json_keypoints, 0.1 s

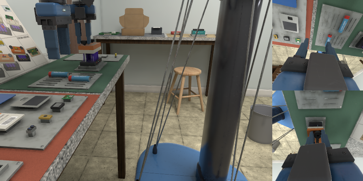R 434 48 913, 1 0 -100, 98 18 0, 24. L 423 273 906, 0 0 -100, 1 -100 0, 58. Base. Camera 156 806 1001, 10 -93 -35, -99 -11 0
{"right": {"points": [433.2, 48.4, 1033.4, 412.0, 43.9, 913.3, 455.6, 52.1, 913.5]}, "left": {"points": [423.3, 272.8, 1025.8, 423.5, 233.6, 905.9, 422.5, 311.8, 905.8]}, "base": [0.0, 0.0, 0.000]}

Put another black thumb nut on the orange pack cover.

{"right": {"points": [433.7, 48.8, 1032.1, 414.7, 54.7, 912.0, 453.4, 41.4, 912.2]}, "left": {"points": [423.6, 272.9, 1025.8, 423.8, 233.7, 905.8, 422.8, 311.9, 905.7]}}
